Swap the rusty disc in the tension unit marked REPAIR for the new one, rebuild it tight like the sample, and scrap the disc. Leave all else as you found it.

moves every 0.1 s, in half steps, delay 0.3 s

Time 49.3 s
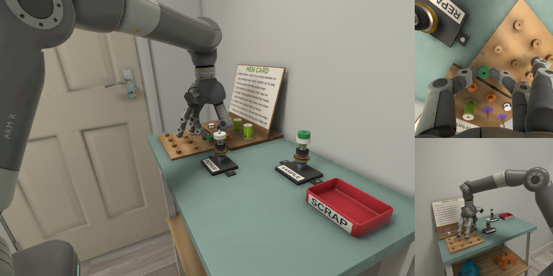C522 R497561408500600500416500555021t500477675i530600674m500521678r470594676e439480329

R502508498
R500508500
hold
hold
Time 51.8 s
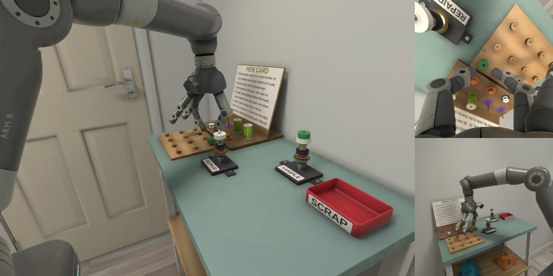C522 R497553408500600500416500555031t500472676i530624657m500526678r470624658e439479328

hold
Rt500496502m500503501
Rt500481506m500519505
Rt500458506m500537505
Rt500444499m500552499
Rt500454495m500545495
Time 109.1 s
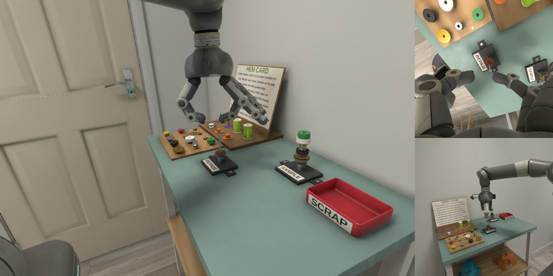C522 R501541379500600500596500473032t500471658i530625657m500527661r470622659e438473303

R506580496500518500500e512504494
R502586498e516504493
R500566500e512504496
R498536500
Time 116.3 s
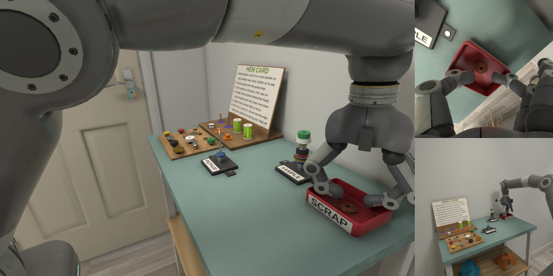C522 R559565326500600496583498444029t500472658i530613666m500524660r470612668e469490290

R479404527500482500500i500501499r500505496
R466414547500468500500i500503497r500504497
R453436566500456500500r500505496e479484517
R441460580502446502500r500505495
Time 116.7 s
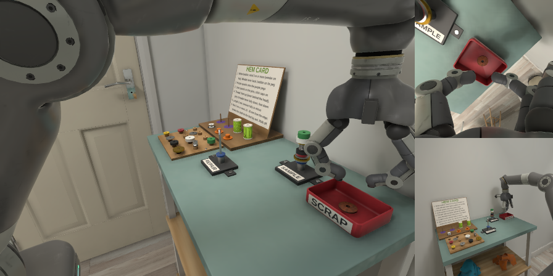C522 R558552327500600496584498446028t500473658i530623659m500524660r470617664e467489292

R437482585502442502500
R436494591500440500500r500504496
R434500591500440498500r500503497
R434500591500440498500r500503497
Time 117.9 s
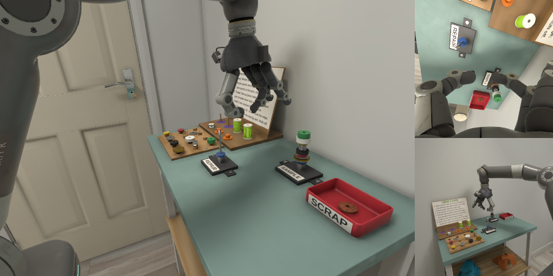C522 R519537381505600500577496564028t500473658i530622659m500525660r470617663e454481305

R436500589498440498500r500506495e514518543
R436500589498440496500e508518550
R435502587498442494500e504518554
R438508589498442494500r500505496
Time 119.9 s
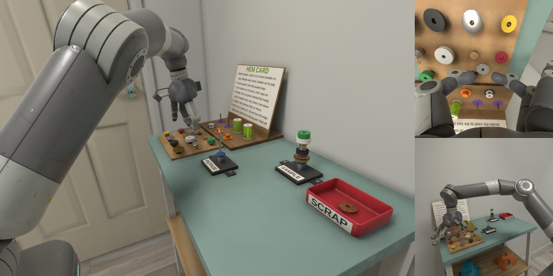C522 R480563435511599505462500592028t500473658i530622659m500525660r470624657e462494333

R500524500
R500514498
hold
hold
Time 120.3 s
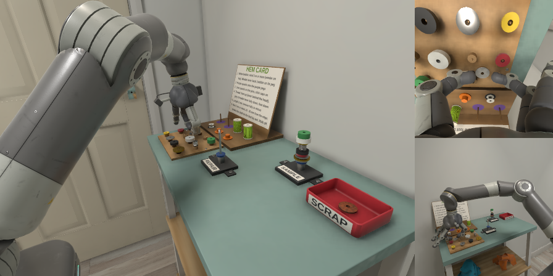C522 R480568435511599504464500593028t500473658i530622659m500525660r470624657e463495334

Rt500504500i500502498m500496500
Rt500505500m500495500
Rm500495500
Rt500504500i500503497m500495500
Rt500500499m500496498r500499501
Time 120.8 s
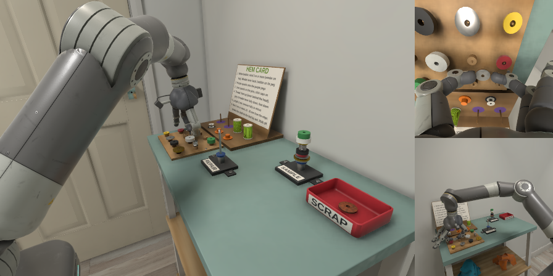C522 R480569435511599504464500593023t500475658i530621660m500522660r470624657e463496334

Rt500504497i500500499m500491495r500494505
Rt500507495i500496503m500487492r500493506
Ri500494505m500487493r500492506
Rt500510495i500495504m500485493r500492506
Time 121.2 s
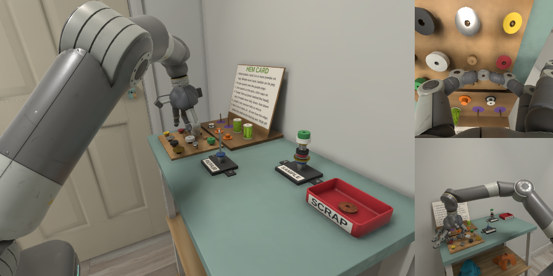C522 R480569435511599505464500593021t500476658i530620661m500520660r470623658e463495334

R500496500i500496503r500492506
R500490500i500496502r500492505
R500480500i500497502r500492505
R500472500i500498501r500492505
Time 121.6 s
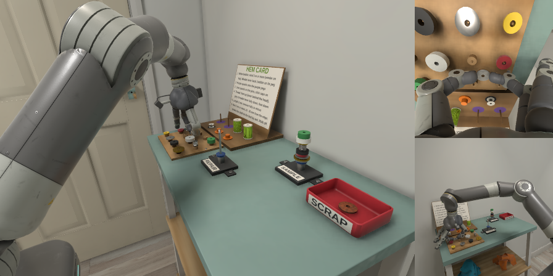C522 R480569435511599504464500593021t500476658i530612667m500520660r470614665e463496334

R500462498i500495503r500492505e494496500
R502450496r500492504e492492498
R507428484500498500500i500495503r500493503e482482491
R511408470500494500500i500496502r500494502e475472479
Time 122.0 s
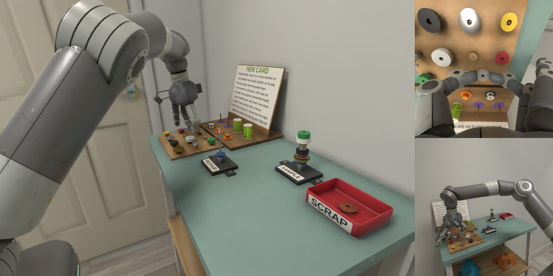C522 R480562435511599505464500593020t500476658i530607671m500519660r470603672e462494334

R518410447500490500500e478468461
R527426427498488500500e484464441
R534450411498486500500i500497501r500500501e485464425
R538472400498484500500e479462415
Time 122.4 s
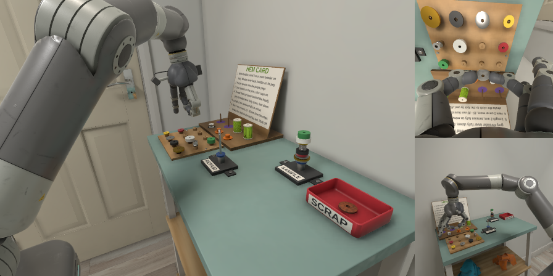C522 R483545428511599506460499592020t500476658i530601674m500519660r470595676e457489328

R540490396498482500500i500497501e455458418
R538498396498482500500i500496501e429454431
R538500394498482500500e416458447
R540500396498482500500e422468457
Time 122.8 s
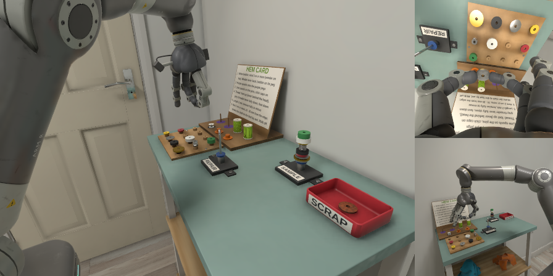C522 R491537408511599507449500586020t500476658i530598675m500519660r470595676e451480310

R538506400498484502500
R534514413498486500500
R522526445500492500500
R507534478
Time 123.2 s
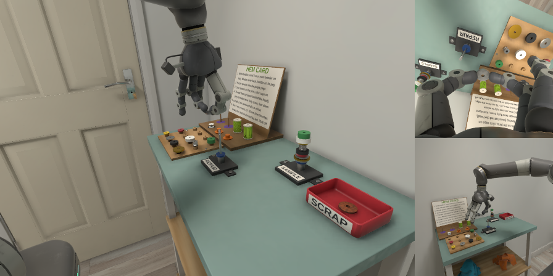C522 R498537388510599508439500579020t500476658i530595676m500519660r470595677e437473302

R502526496498500500500
R500508500
hold
hold
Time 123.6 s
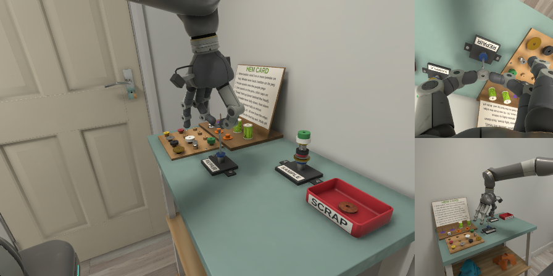C522 R502544378509599508435500576020t500476658i530595676m500519660r470595677e430471298

R500506500
R502512500
R502516498
R500518498
R500532500
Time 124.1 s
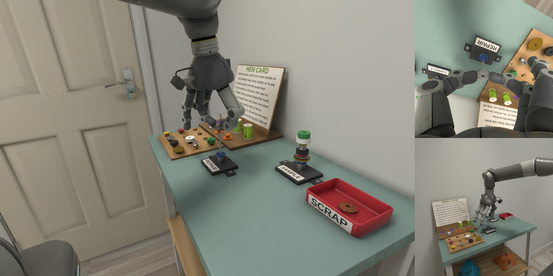C522 R502544378509599508435500576020t500476658i530595676m500519660r470595677e430471298

R500548500
R500558500
R500556500
R500542500
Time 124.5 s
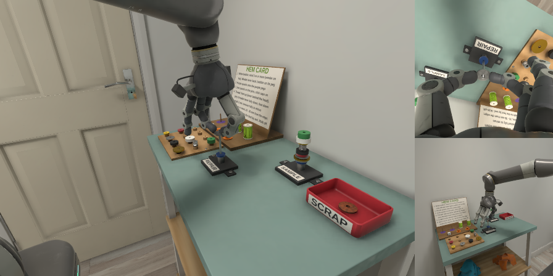C522 R502549377509599508435500576020t500476658i530595676m500519660r470595677e431471298

R500524500
R500510500
R500502500
hold
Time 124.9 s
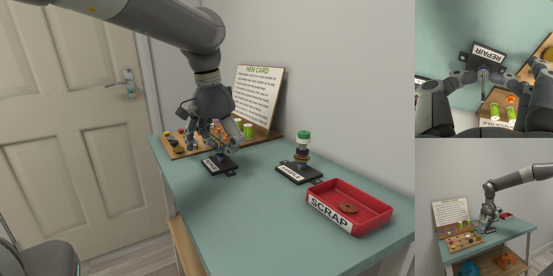C522 R502561377509599508435500576020t500476658i530595676m500519660r470595677e434472298

hold
Rt500505498m500493497
Rt500499500m500499500
Rt500498500m500501500
Rt500497500m500503500
Rt500496500m500505500
Rt500493500i500511495m500510500r500511494
Ri500516491m500508500r500517491
Rt500496500i500520488r500522486
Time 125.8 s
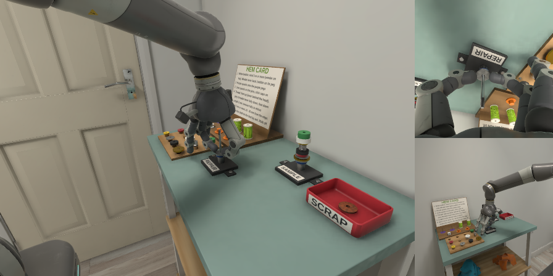C522 R503562378509599508435500576024t500474658i530595676m500521660r470595677e434472298

Rt500499500i500518488
Ri500514490r500511491
Rr500508494
Ri500504497
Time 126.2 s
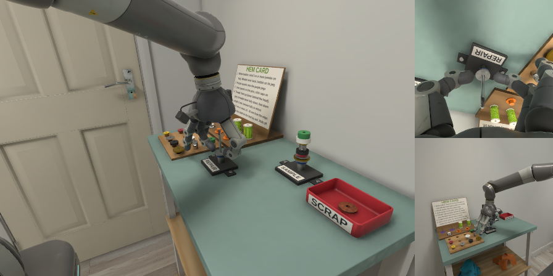C522 R503562378509599508435500576038t500468658i530613666m500530660r470614666e434472298

R500488500i500502498r500503497
R500466500
R500436500
R498410500
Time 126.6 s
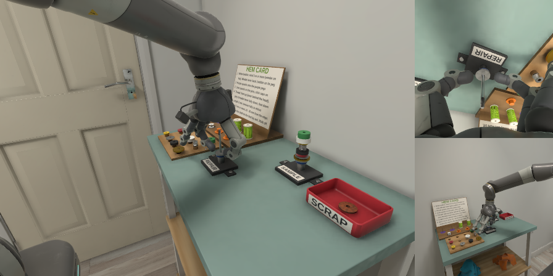C522 R503562377509599508435500576038t500468658i530624657m500530660r470624658e434472298

R484414509498492500500
R463444524494480502500
R446472538492472504500e512504504
R436492545492466504500e518504505
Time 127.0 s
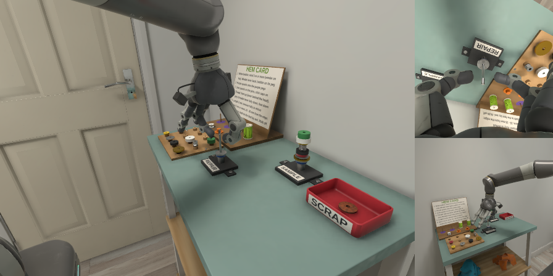C522 R502549378510599508435500576038t500468658i530624657m500530660r470624657e430471299

R432502545492464504500e518504509
R428508547492464506500e522506511
R432522545494464506500e529508513
R436546543494466506500
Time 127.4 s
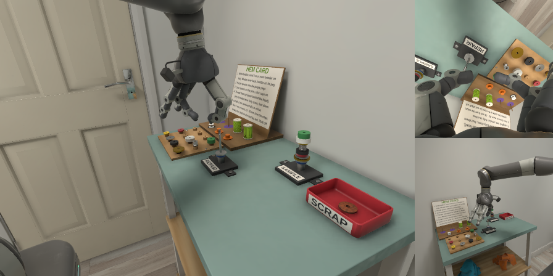C522 R490541386506600505419502558038t500468658i530624657m500530660r470624657e432472300

R447572534496472504500
R469592523498482502500
R484590511500492502500
R496570502
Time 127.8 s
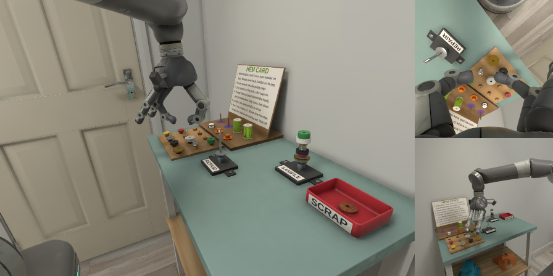C522 R475548395501600500406501535038t500468658i530624657m500530660r470624657e438474304

R500540498
hold
R500502500
hold
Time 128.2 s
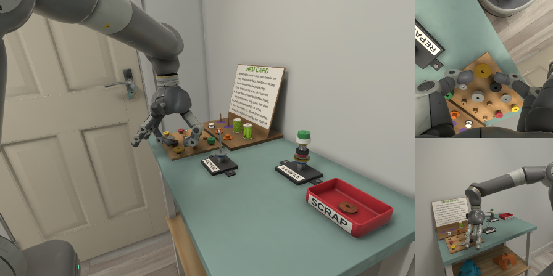C522 R472566397500600499404500529038t500468658i530624657m500530660r470624657e444476305

R502500500
hold
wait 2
R502500500
hold
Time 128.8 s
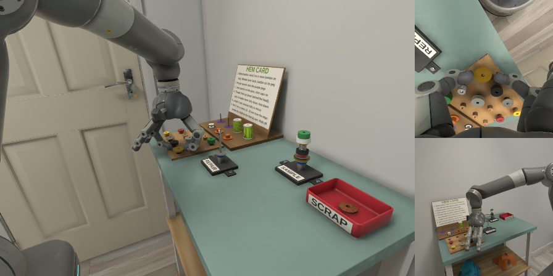C522 R472567397500600500404500529038t500468658i530624657m500530660r470624657e444476305

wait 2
Rt500509500m500491500
Rt500501500m500497499
Rt500504498i500496504m500493497r500497503
Rt500503500i500501500m500495500r500501500
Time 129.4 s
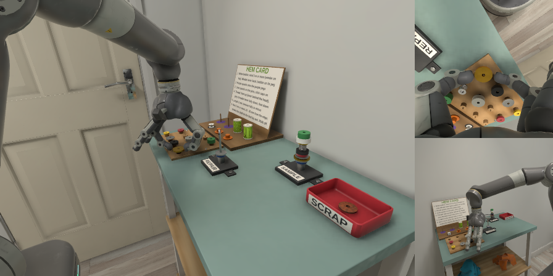C522 R472567398500600500404500529038t500469658i530624657m500530660r470624657e444476305

Rm500496501
Rt500499500i500501499m500499500r500501499
Rt500501498i500498501m500497498r500496503
Ri500497502r500495505
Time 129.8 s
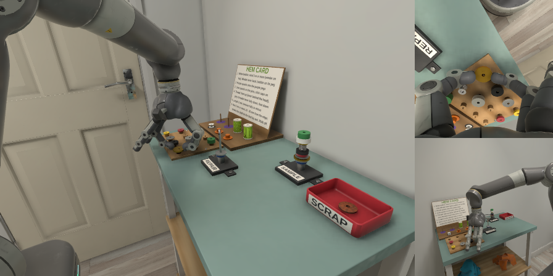C522 R472566398500600500404500529027t500473658i530624658m500523660r470624657e444476305

R500498500t500504499i500498502m500495499r500493506
R500492500r500493505
R500484500t500504499i500501499m500494498r500495504
R500478498t500505498i500499501m500492497r500495504
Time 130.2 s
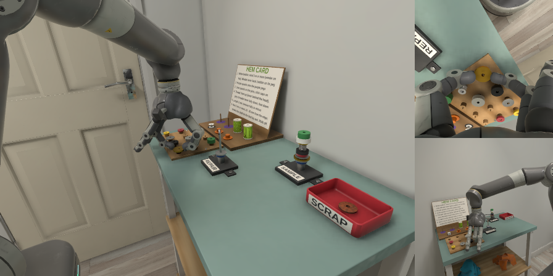C522 R472566398500600500404500529027t500472657i530617663m500522659r470621660e444476305

R500468498i500498502m500491496r500494504
R500456500t500506498i500499501m500490496r500495503
R504436498t500507497i500498501r500496502
R512412492m500489495r500495503
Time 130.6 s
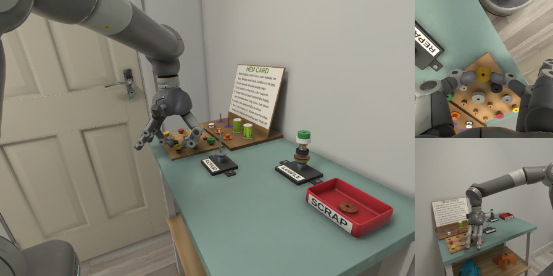C522 R472563397500600500404500529026t500473658i530617664m500522660r470615665e443475305

R531408479t500508497i500498501m500488495r500494503
R559424464t500508496i500501499m500487494r500494503e506502488
R580450451i500502498r500495503
R592476442t500509496i500503498m500486493r500496503
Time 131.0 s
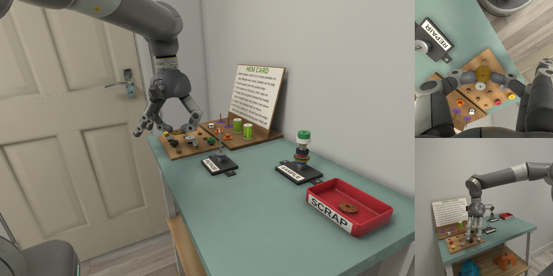C522 R474546396500600501404500529026t500473658i530610669m500522660r470607670e437473304

R592496442i500503498m500485492r500496503
R586510444t500510495i500502498m500484492r500495502
R564522457
R533534477i500501499r500497501
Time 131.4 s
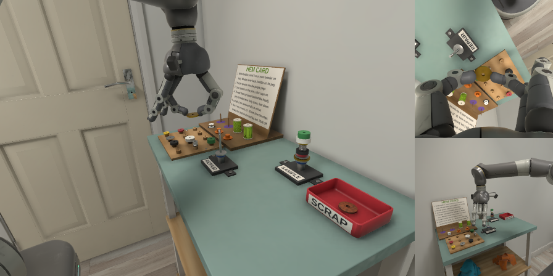C522 R491537385500600501404500529026t500473658i530607671m500522660r470601673e441475300

R510532494
R502516500
Rr500498501
hold
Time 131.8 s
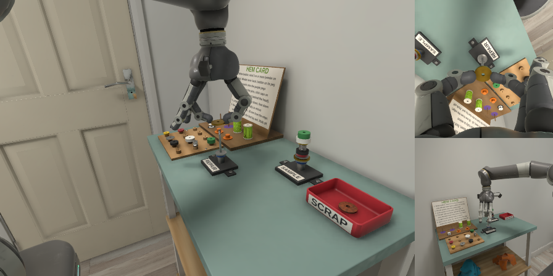C522 R503543378500600500404500529026t500473658i530603673m500522660r470596675e445476298

hold
hold
hold
hold
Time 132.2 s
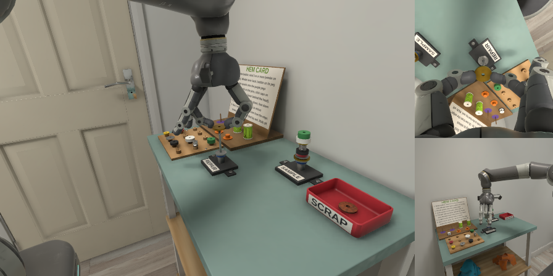C522 R503544378500600500404500529026t500473658i530603673m500522660r470595676e445476298

hold
R498506500
R500512500
R500514498
R500516498
R500528500
R500542500
R500552500e516506493
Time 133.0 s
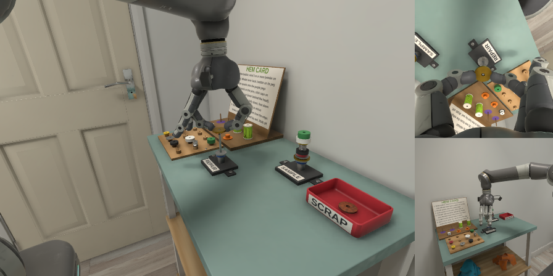C522 R503546378500600500404500529026t500473658i530603673m500522660r470595676e445476297

R500552500
R500538500
R500522500
R500508500
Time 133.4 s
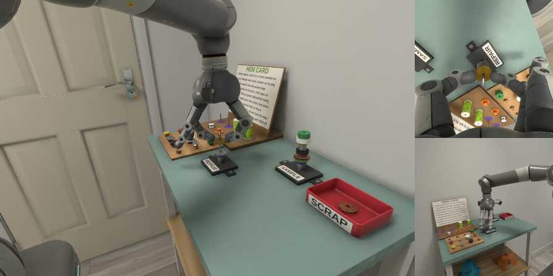C522 R503556378500600500404500529026t500473658i530603673m500522660r470595676e448477296

hold
hold
Rt500507497i500504498m500488494
Rt500503499i500501499m500496498
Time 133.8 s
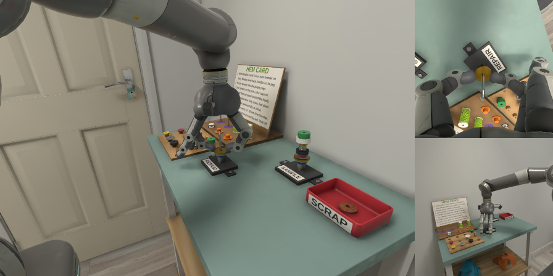C522 R503561378500600500404500529026t500473658i530603673m500522660r470595676e449477296

Rt500499500i500499500m500501500
Rt500498500m500502500
Rt500496500i500500501m500504500
Rt500498500i500508495m500504500r500510495
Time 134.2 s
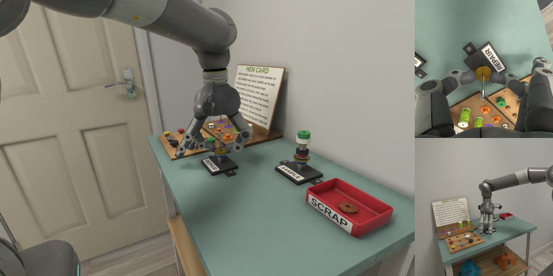C522 R503560378500600500404500529026t500473659i530604673m500522660r470595676e449477296

Ri500513491r500519489
Ri500515490r500520488
R500498500t500501500i500513490r500518488
R500482500i500509492r500512491
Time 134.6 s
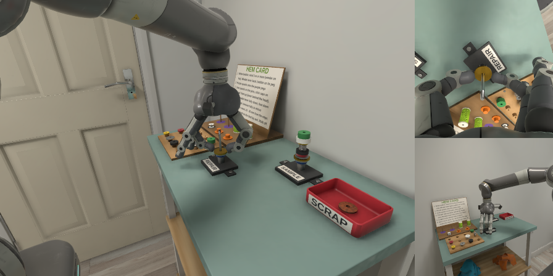C522 R503560378500600500404500529032t500470658i530604672m500525660r470597675e449477296

R500460500i500506495r500508494
R500430500i500504497
R498414502r500502498
R487430515500496500500
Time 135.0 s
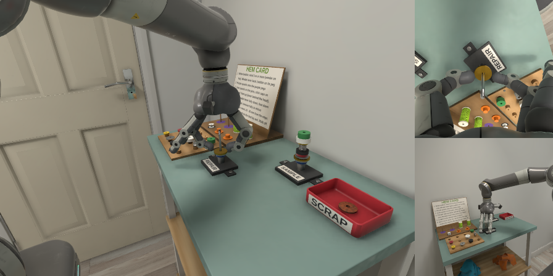C522 R503558378500600500404500529032t500471658i530621660m500527660r470621660e447477296

R471458531500494500500r500501499
R450480552498490500500r500504496
R435494569498486500500
R429500577500482500500i500501499
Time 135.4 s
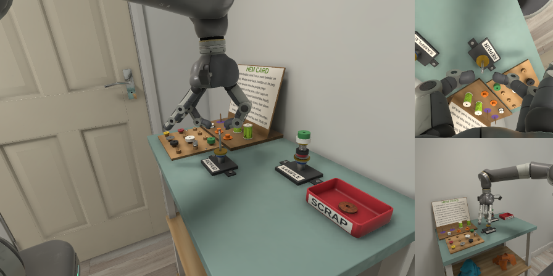C522 R501542380500600501404500527032t500471658i530624658m500527660r470621660e444476299

R429500575500482502500r500503498e519512533
R427500575500484502500e522514537
R431502577502484500500e518514543
R429510575502484500500
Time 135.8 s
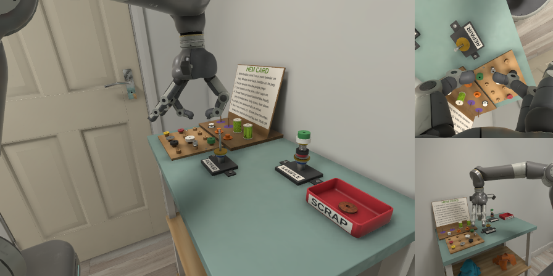C522 R487541395500600500401500516032t500471658i530624658m500527660r470622659e447477306

R433520573502484500500
R441542564500486500500
R452564552502488500500
R469584533502492500500
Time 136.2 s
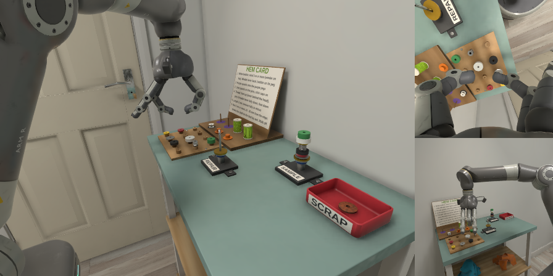C522 R473541409500600500400500506032t500471658i530623658m500527660r470624657e450480314

R485588517
R494572506502498502500e526516503
R500546500e522512497
R502522496
